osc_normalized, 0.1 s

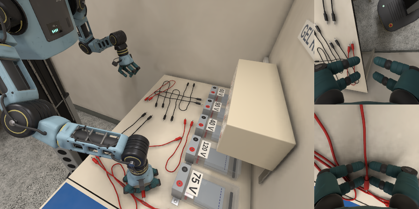R 471 -394 -8, 1 0 -100, 96 29 1, 8, tips 19 -12 108, 19 12 108, -19 13 108, -19 -12 108. L 331 165 131, 22 -10 -97, -84 48 -24, 24, tips 19 20 109, 19 -20 109, -19 -20 109, -19 21 109. Base. Camera 551 -643 580, -7 78 -63, 100 7 -2

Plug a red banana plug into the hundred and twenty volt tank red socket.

[0.000, 0.000, 0.000, 0.000, 0.000, 0.000, 0.98, 0.000, 0.000, 0.000, 0.000, -0.008, 0.000, 0.000, 0.000, 0.000, 0.000, 0.000, 0.000, 0.000, 0.000, 0.000, 0.000, 0.000, 0.000, 0.57, 0.000, 0.000, 0.000, 0.000, 0.000, 0.000, 0.000, 0.000, 0.000, 0.000, 0.000, 0.000, 0.000, 0.000, 0.000]
